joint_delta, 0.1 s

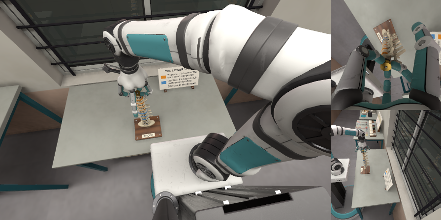R joints -39 -8 121 1 68 119, 352 239 385, -1 1 -100, 17 -98 -1, 19, tips 0 -17 132, 89 -29 145, 14 10 131, -7 17 132, -89 -29 145. Torso joints 653. Base. Camera 6 178 861, 47 -8 -88, -16 -99 0

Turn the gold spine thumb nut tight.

R498495505495496656484t500511492i500500500m487498493r499485491l500500500 B500500500
